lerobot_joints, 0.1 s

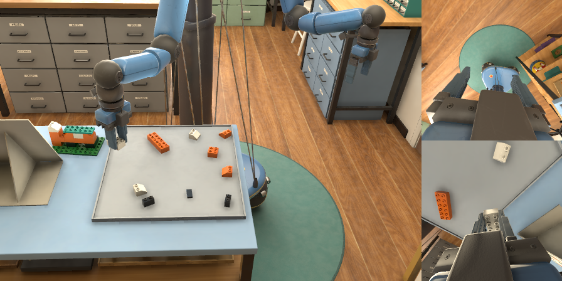R joints 65 20 87 0 -107 -78, 278 -647 971, 0 0 -100, 22 -98 0, 30. L joints 0 21 92 0 -113 0, 551 217 1007, 0 0 -100, 0 -100 0, 94. Torso joints 794. Base. Camera 1158 -1093 1698, -58 55 -60, 67 74 2
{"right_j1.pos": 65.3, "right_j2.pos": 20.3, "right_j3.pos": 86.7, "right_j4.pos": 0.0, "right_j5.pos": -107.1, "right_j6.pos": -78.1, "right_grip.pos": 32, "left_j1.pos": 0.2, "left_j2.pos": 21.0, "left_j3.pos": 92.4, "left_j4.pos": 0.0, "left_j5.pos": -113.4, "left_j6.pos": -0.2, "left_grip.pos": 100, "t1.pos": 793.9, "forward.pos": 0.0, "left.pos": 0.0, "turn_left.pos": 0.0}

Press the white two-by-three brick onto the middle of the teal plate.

{"right_j1.pos": 70.3, "right_j2.pos": 19.1, "right_j3.pos": 89.7, "right_j4.pos": 0.0, "right_j5.pos": -108.8, "right_j6.pos": -66.1, "right_grip.pos": 22, "left_j1.pos": 0.2, "left_j2.pos": 21.0, "left_j3.pos": 92.4, "left_j4.pos": 0.0, "left_j5.pos": -113.4, "left_j6.pos": -0.2, "left_grip.pos": 100, "t1.pos": 793.9, "forward.pos": 0.0, "left.pos": 0.1, "turn_left.pos": 0.0}
